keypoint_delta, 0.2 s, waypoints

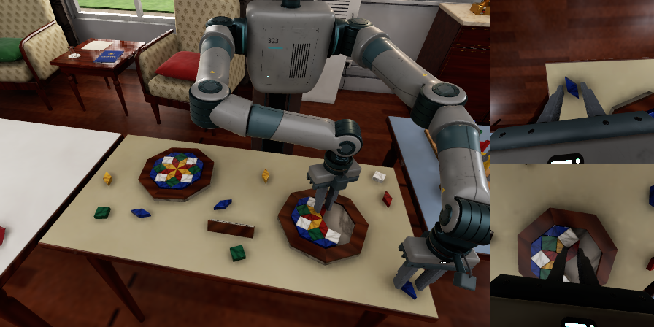R 236 653 512, 0 100 0, 97 0 26, 23. L 405 671 292, 0 100 0, -100 0 8, 41. Base. Camera 695, 0 68 73, 100 -1 0

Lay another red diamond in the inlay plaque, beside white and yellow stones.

R500499500494501498507501501 L499500500541501496461501502 B499500500
